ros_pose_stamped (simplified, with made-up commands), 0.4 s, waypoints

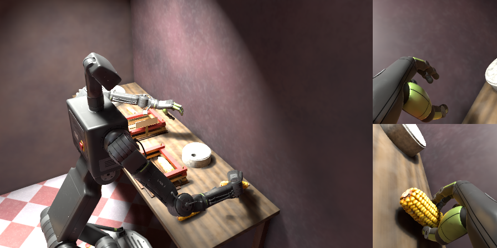R 608 -271 46, 46 16 -87, 42 83 37, 39, tips 15 17 125, 23 71 126, 6 70 126, -10 40 62, -21 40 56. L 581 258 190, 58 -35 -73, -53 53 -67, 52, tips 15 -13 124, 24 -80 125, 6 -80 125, -10 -40 66, -22 -39 60. Base. Camera -307 -1127 1175, 48 69 -53, 84 -54 5
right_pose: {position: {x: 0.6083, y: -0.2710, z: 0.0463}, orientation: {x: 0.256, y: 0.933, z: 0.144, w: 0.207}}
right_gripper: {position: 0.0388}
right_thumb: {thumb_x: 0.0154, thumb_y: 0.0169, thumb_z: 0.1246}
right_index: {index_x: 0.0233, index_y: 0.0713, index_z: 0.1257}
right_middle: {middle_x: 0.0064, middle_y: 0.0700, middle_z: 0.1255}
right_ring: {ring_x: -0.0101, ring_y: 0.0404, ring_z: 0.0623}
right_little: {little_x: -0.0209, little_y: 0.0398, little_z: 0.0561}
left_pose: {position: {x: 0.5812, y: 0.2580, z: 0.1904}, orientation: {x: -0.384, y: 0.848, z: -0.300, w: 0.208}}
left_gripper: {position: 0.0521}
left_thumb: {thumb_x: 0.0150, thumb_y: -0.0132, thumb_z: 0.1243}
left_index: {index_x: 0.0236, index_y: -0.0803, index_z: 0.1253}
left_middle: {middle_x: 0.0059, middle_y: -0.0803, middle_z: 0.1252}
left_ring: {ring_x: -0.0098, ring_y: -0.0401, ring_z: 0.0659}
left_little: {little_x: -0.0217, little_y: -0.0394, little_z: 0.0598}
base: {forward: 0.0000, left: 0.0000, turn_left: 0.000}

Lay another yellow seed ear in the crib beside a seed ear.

right_pose: {position: {x: 0.5982, y: -0.2754, z: 0.0828}, orientation: {x: 0.367, y: 0.891, z: 0.136, w: 0.229}}
right_gripper: {position: 0.0238}
right_thumb: {thumb_x: 0.0164, thumb_y: 0.0321, thumb_z: 0.1215}
right_index: {index_x: 0.0228, index_y: 0.0648, index_z: 0.1246}
right_middle: {middle_x: 0.0062, middle_y: 0.0626, middle_z: 0.1233}
right_ring: {ring_x: -0.0100, ring_y: 0.0404, ring_z: 0.0593}
right_little: {little_x: -0.0208, little_y: 0.0395, little_z: 0.0531}
left_pose: {position: {x: 0.5808, y: 0.2581, z: 0.1907}, orientation: {x: -0.384, y: 0.848, z: -0.299, w: 0.208}}
left_gripper: {position: 0.0520}
left_thumb: {thumb_x: 0.0149, thumb_y: -0.0133, thumb_z: 0.1243}
left_middle: {middle_x: 0.0059, middle_y: -0.0802, middle_z: 0.1251}
left_ring: {ring_x: -0.0099, ring_y: -0.0401, ring_z: 0.0659}
left_little: {little_x: -0.0216, little_y: -0.0395, little_z: 0.0599}
base: {forward: 0.0000, left: 0.0002, turn_left: 0.000}
